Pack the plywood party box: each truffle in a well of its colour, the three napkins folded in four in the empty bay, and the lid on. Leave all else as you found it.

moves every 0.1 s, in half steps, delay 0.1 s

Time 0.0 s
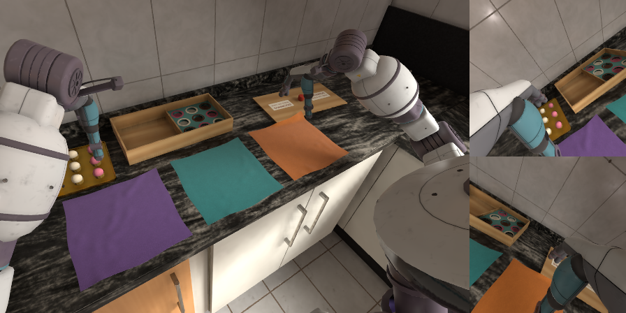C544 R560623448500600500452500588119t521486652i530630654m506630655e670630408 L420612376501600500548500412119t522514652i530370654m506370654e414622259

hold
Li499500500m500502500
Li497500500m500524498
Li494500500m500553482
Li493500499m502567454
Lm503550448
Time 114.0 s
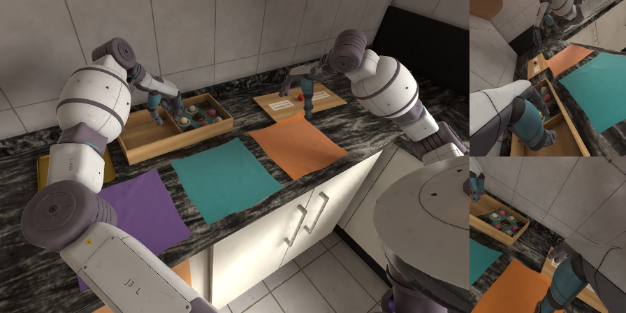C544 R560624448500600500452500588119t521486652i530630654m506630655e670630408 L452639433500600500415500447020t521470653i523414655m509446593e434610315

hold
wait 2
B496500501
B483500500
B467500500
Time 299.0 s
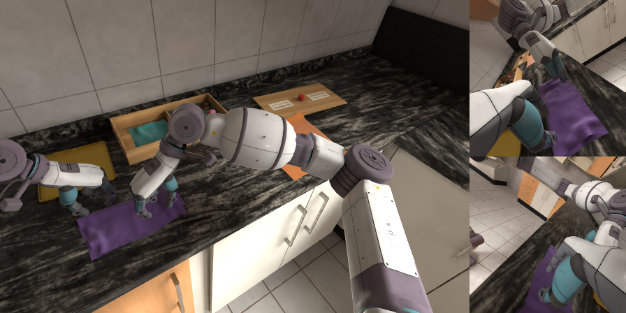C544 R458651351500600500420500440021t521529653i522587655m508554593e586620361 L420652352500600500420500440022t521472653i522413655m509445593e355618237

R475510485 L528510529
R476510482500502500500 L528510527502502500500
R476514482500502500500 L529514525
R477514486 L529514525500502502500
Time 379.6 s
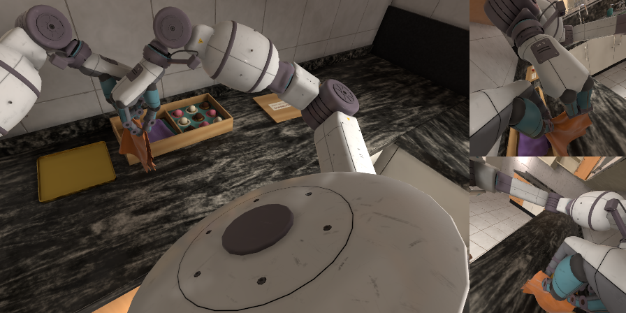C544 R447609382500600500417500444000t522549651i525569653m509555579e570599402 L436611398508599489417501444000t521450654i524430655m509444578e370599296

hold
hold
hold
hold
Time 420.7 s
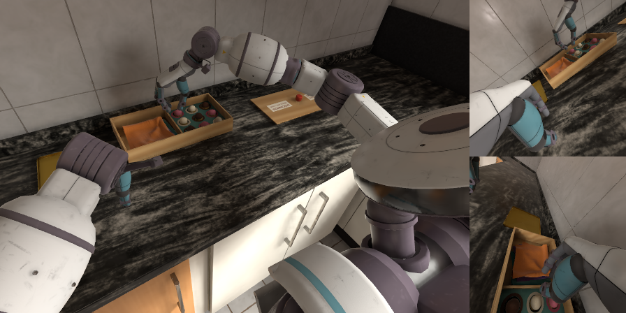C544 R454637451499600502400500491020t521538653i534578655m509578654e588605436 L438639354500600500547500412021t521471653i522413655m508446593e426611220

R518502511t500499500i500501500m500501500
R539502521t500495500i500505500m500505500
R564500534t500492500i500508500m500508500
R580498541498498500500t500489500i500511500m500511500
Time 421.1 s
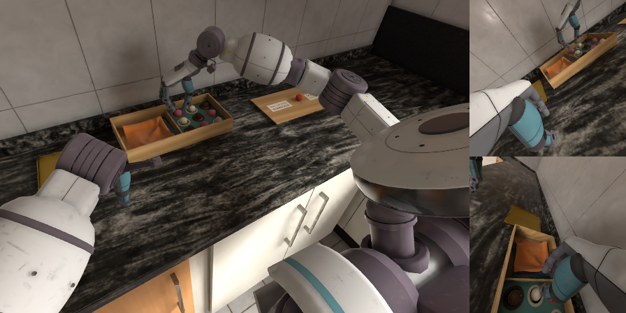C544 R459637454499600503400499491025t521535653i534581655m509581654e592606437 L438639354501600500547500412021t521471653i522413655m508446593e426611220

R589500546t500489500i500511500m500511500
R589502546t500488500i500511500m500511500
R586500544500498498500i500508500m500508500
R586500544
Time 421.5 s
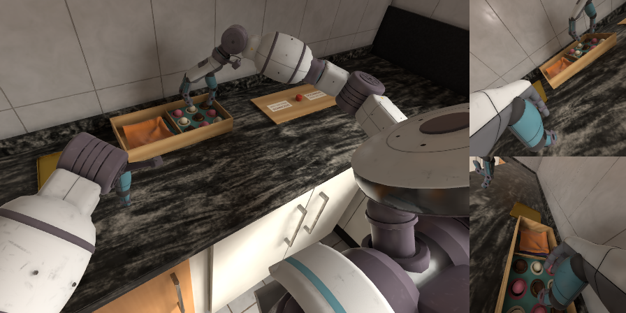C544 R478637464499600502401499490052t521522653i534594655m509594655e608608441 L438639354501600500547500412021t521471653i522413655m508446593e426611220

R589500546498498498500e571500506
R589502546e572502502
R587500546
R586502544
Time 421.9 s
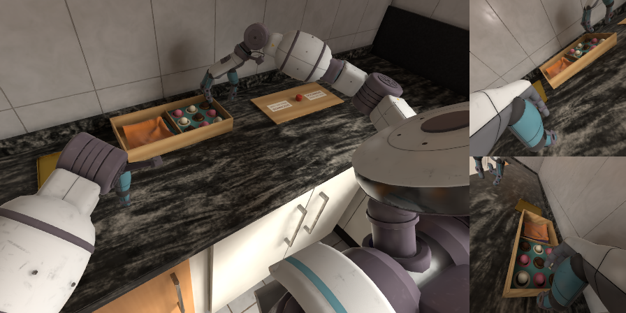C544 R497637473499600502401499489058t521519653i534597655m509597655e624609442 L438639354501600500547500412021t521471653i522413655m508446593e426611220

R588502544500498498500
R587500546
R587500546498498498500
R587502546
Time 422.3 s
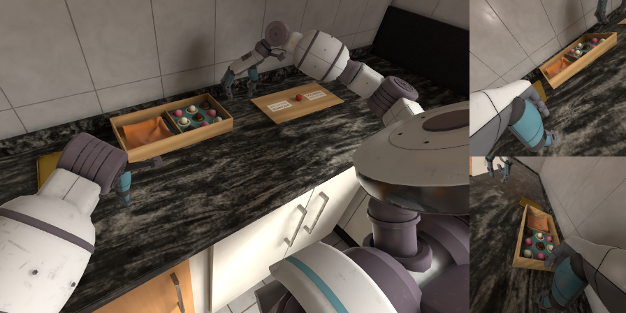C544 R515638483499600501401499488058t521519653i534597655m509597655e637611442 L438639354501600500547500412021t521471653i522413655m508446593e426610220

R586500544
R586500544
R589500546500498498500
R589502546
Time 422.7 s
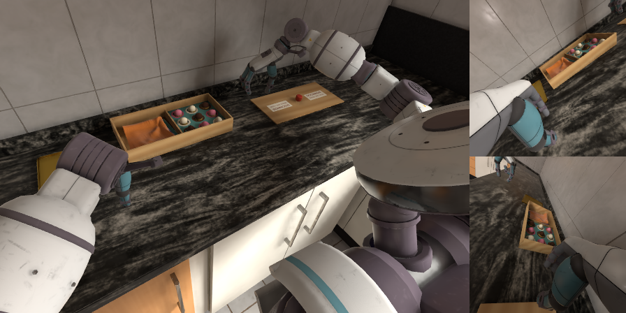C544 R534638492499600501401500487058t521519653i534597655m509597655e649613440 L438639354500600500547500412021t521471653i522413655m508446593e426610220

R587502546
R587502546498498500500
R586502544
R586504544
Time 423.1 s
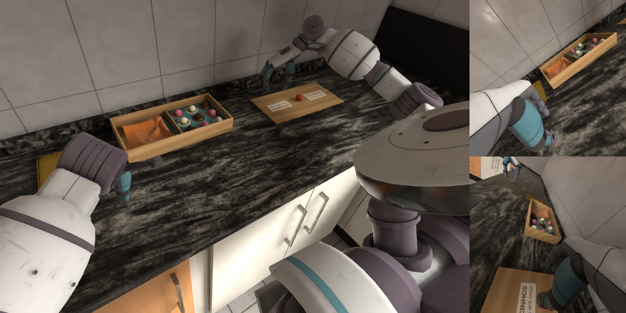C544 R553638502499600500401499485058t521519653i534597655m509597655e658614438 L438639354500600500547500412021t521471653i522413655m508446593e426610220

R586510544e533494491
R586518542
R586522542
R581524539
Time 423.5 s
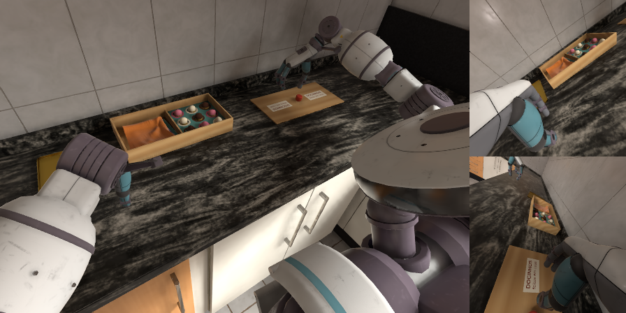C544 R572641511499600500401499485058t521519653i534597655m509597655e665614436 L438639354500600500547500412021t521471653i522413655m508446593e426611220

R563532530
R541536520
R516538509
R505534503
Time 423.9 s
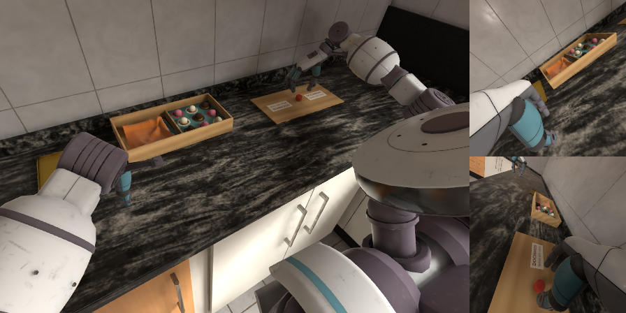C544 R584648517499600500401499485058t521519653i534597655m509597655e669616435 L438639354500600500547500412021t521471653i522413655m508446593e426611220

R500520500
hold
hold
R500504498
R500510498
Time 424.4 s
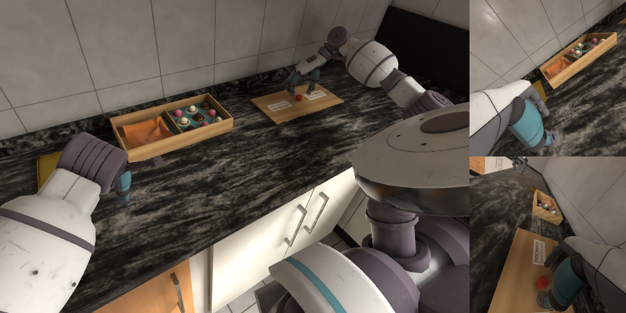C544 R584651517499600500401499485058t521519653i534597655m509597655e669618434 L438639354500600500547500412021t521471653i522413655m508446593e426611220

R500516500
R498518500
R498520498
R500518498
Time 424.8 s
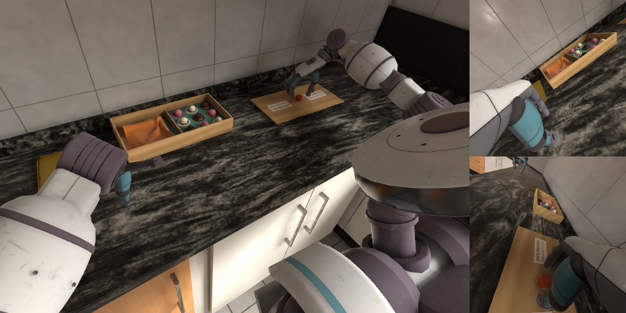C544 R584654517500600500401500485058t521519653i534597655m509597655e670619434 L438639354500600500547500412021t521471653i522413655m508446593e426611220

R500516500
R500514500
R500512500
R500508500
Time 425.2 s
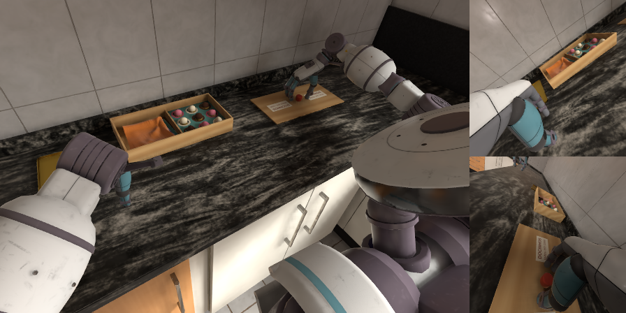C544 R584658517500600500401500485058t521519653i534597655m509597655e670621434 L438639354500600500547500412021t521471653i522413655m508446593e426611220

R500504500
hold
hold
Rt501505500i500497500m500496500
R500504500500500500500t500507500i500495500m500495500
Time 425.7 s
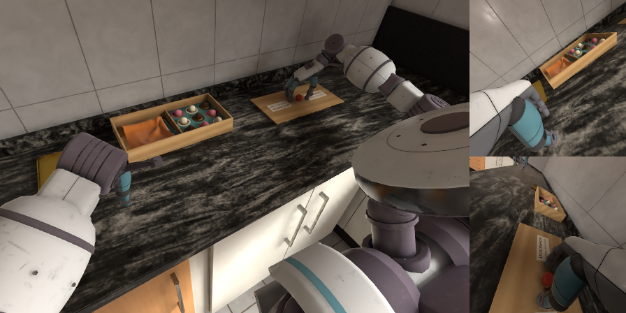C544 R584659517500600500401500485058t521519653i534597655m509597654e670621434 L438639354500600500547500412021t521471653i522413655m508446593e426611220

Rm500495500
Ri500495500m500495500
Rt500505500i500495500m500495500
Rt501505500i500495500m500495500
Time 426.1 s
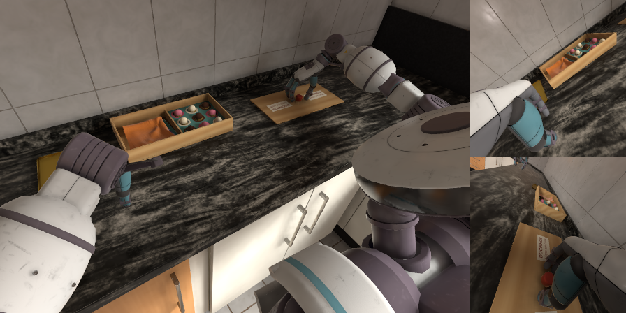C544 R584659517500600500401500485048t521523654i534591655m509591654e670621434 L438639354500600500547500412021t521471653i522413655m508446593e426611220

Ri500495500m500495500
Rt500506500i500495500m500495500
Rt500506499i500495500m500495500
Rt500507499i500495500m500495500
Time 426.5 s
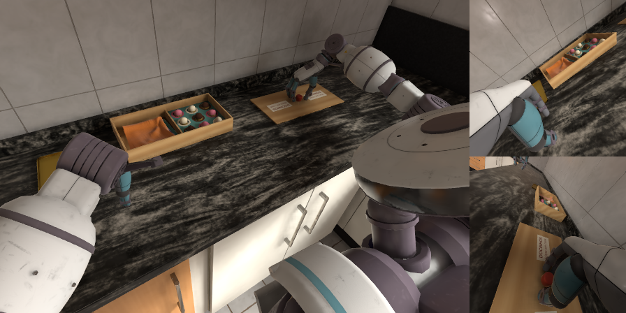C544 R584659517500600500401500485039t521526654i534585655m509585654e670621434 L438639354500600500547500412021t521471653i522413655m508446593e426611220

Rt500507499i500495500m500495500
Ri500495500m500495500
Rt500504500i500495500m500495500
Rt500504500i500494500m500495500
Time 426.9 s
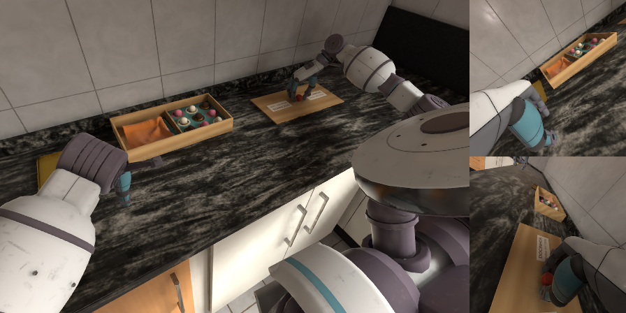C544 R584659517500600500401500485027t521532653i534580655m509579655e670621434 L438639354500600500547500412021t521471653i522413655m508446593e426611220

Rt500504500i500494500m500495500
Rt501500500i500494500m500500499
Rt501507498i499497498m500496498
R502504502t502521494i498492496m499491495
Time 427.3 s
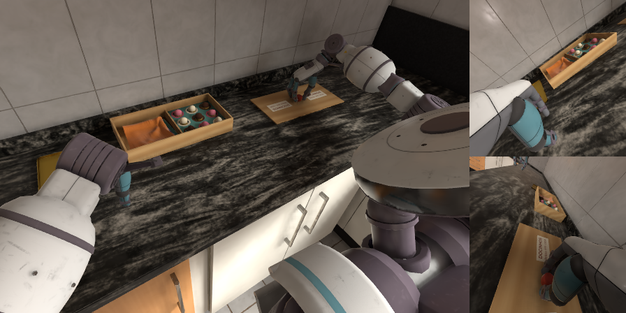C544 R583658517500600500401500485023t521532653i534575655m509577655e670621434 L438639354500600500547500412021t521471653i522413655m508446593e426611220

Rt503533489i497486494m499485494
Rt504534488i497484494m499484493
Ri498483494m499484493
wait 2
Rt503532488
hold
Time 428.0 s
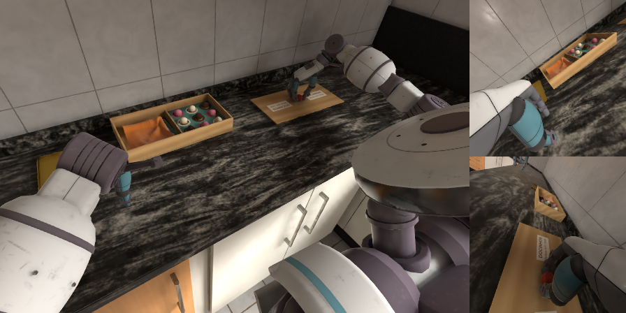C544 R584659517500600500401500485018t522536652i535575654m508575654e670621434 L438639354500600500547500412021t521471653i522413655m508446593e426611220

hold
hold
hold
R500500500
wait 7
R500492500
R500486500
R498480500
R500478498t502531488i496483493
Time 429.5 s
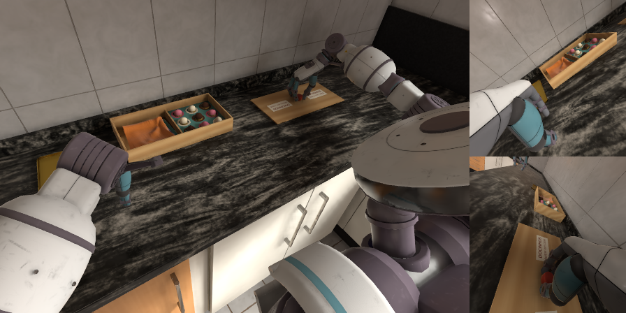C544 R584658517500600500401500485018t522536652i535575654m508575654e670621434 L438639354500600500547500412021t521471653i522413655m508446593e426611220

R500474498
R500476498
R500484500
hold
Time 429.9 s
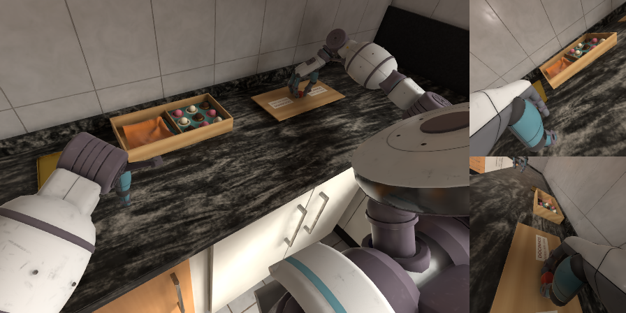C544 R584653517500600500401500485018t521536652i535575654m508575654e670619434 L438639354500600500547500412021t521471653i522413655m508446593e426611220

hold
hold
R495490497
R491482496
R486474493
